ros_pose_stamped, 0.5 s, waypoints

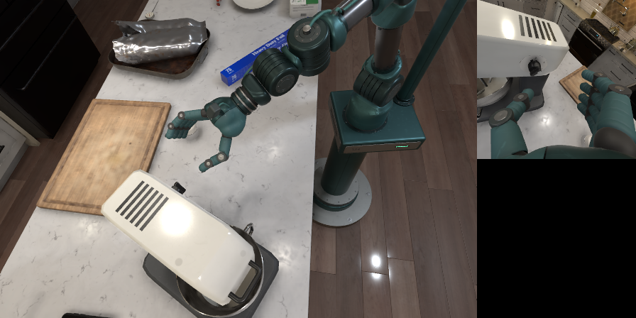R 418 -585 1246, 39 -79 -47, -72 -58 37, 79, tips 0 -50 144, 35 48 147, 12 48 147, -12 48 147, -35 47 147. Camera 781 -426 1790, -51 -8 -85, 1 99 -10
pose: {position: {x: 0.4183, y: -0.5854, z: 1.2462}, orientation: {x: 0.809, y: -0.283, z: 0.369, w: 0.360}}
gripper: {position: 0.0793}
thumb: {thumb_x: 0.0000, thumb_y: -0.0497, thumb_z: 0.1445}
index: {index_x: 0.0345, index_y: 0.0480, index_z: 0.1467}
middle: {middle_x: 0.0115, middle_y: 0.0478, middle_z: 0.1468}
ring: {ring_x: -0.0115, ring_y: 0.0478, ring_z: 0.1468}
little: {little_x: -0.0345, little_y: 0.0475, little_z: 0.1466}

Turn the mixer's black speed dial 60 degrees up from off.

pose: {position: {x: 0.4491, y: -0.6280, z: 1.2508}, orientation: {x: 0.808, y: -0.284, z: 0.369, w: 0.361}}
gripper: {position: 0.0800}
thumb: {thumb_x: 0.0000, thumb_y: -0.0503, thumb_z: 0.1445}
index: {index_x: 0.0345, index_y: 0.0483, index_z: 0.1467}
middle: {middle_x: 0.0115, middle_y: 0.0487, middle_z: 0.1468}
ring: {ring_x: -0.0115, ring_y: 0.0486, ring_z: 0.1467}
little: {little_x: -0.0345, little_y: 0.0485, little_z: 0.1466}
